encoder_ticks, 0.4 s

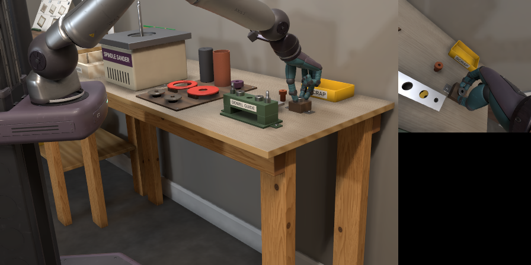R joints 26 57 49 80 -36 27 -12, 677 115 43, 0 0 -100, 80 60 0, 21, tips 15 28 124, 23 65 125, 7 64 126, -10 40 66, -21 39 59. Torso joints 559. Base. Camera 411 -1158 421, -1 94 -34, 100 -1 -6
2339,2691,2606,2962,1633,2350,1906,21,15,28,124,23,65,125,7,64,126,-10,40,66,-21,39,59,559,0,0,2048

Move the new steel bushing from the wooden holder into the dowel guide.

2337,2694,2603,2962,1632,2347,1907,2,16,40,121,23,59,124,6,57,123,-10,40,64,-21,39,58,559,0,0,2048
